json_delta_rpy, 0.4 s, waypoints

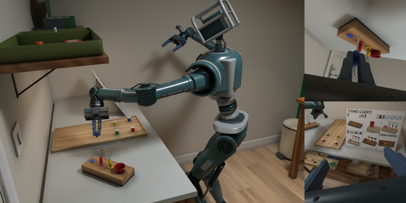R 447 -269 1235, 43 80 -42, 90 -41 16, 110. L 430 596 979, -39 61 -69, -84 -54 0, 11. Base. Camera -316 1412 1536, 45 -82 -36, -88 -46 -4

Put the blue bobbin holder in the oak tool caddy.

{"right": {"position": {"x": -0.2, "y": 0.2, "z": -0.1}}, "left": {"position": {"x": -24.0, "y": 42.5, "z": -15.5}, "rotation": {"roll": 10.8, "pitch": 6.5, "yaw": -22.3}, "grip": 0.00}, "base": {"forward": 0.2, "left": -0.1, "turn_left": 0.0}}
